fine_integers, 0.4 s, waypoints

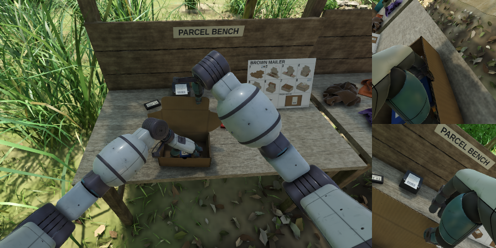R 727 -51 308, 17 0 -99, 99 -2 17, 32, tips 21 31 154, 30 84 155, 6 84 155. L 606 5 23, 10 0 -99, -6 100 -1, 93, tips 21 -1 154, 29 -115 155, 6 -115 155. Base. Head 0 46. Camera 115 1 766, 70 0 -72, 0 -100 0
72661,-5068,30777,21593,21084,1798,3243,2122,3144,15362,2986,8429,15514,595,8424,15462,60575,530,2302,-939,30353,-83,9332,2108,-112,15370,2943,-11484,15501,568,-11483,15497,0,0,0,4,7994

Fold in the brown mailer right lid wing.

72669,-5064,29079,21539,21109,1866,3246,2110,3178,15380,2988,8421,15515,592,8491,15484,60565,494,784,-938,30333,-84,7879,2194,-689,15351,2932,-11166,15505,568,-11286,15397,19,-14,0,-21,7993
